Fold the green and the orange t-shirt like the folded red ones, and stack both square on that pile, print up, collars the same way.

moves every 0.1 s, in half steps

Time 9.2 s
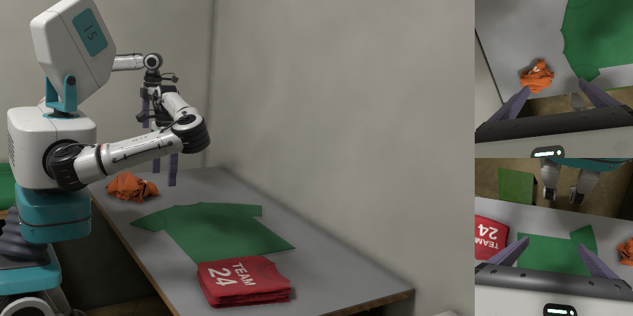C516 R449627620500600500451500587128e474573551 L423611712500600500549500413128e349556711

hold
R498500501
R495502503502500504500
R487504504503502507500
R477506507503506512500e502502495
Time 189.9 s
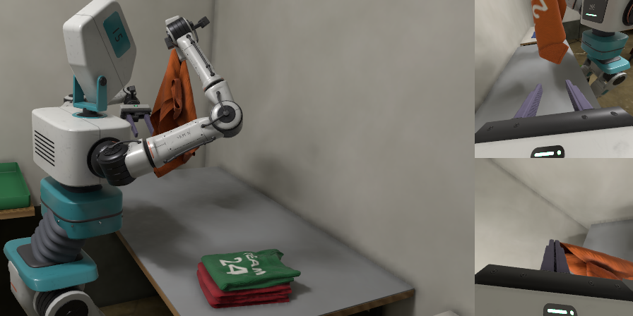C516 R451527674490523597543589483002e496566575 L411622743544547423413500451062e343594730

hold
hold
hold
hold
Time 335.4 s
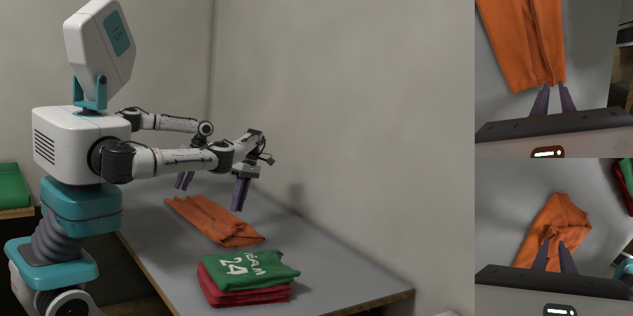C516 R509664658484597481445476420024e492601602 L452669720470594483423466446024e401601713

R507456492514496491500 L515460490512490483500
R508456489514496491500 L516458488512490483500
R507460488512496492500 L515462486510490484503
R507466488510496493503 L512468488509492487500
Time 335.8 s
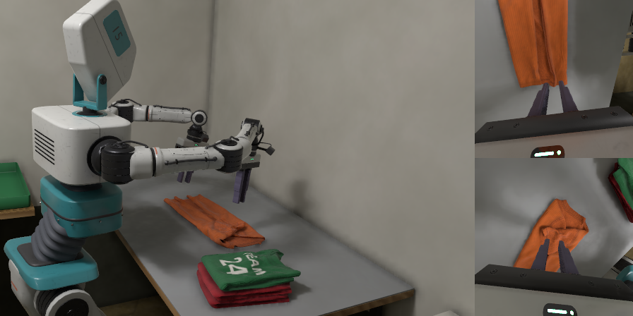C516 R511655656492599490447487416024e498596591 L456661717483598490424481438027e393595718

R505480491 L507482492505496493500
hold
R500500500
L500500500
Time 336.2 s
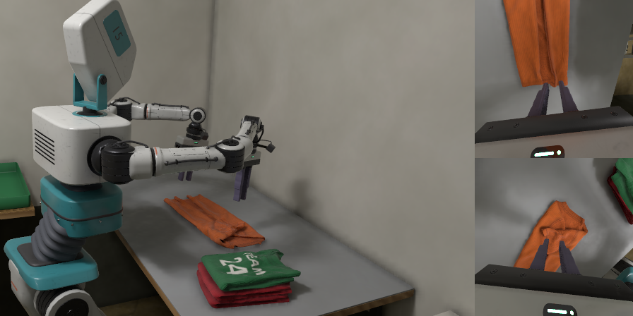C516 R511653655492599492447489416027e500595588 L456659717485598492424483437027e391594719

hold
hold
hold
B500500495
B500500481
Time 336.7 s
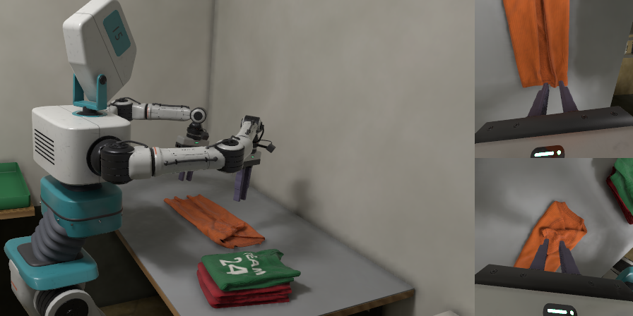C516 R512653654492599492446489417027e499595588 L457659716485598492423483438027e392594719

R501500497 L502500499 B500500463
B500500450
R503500496 B500500445
B500500450
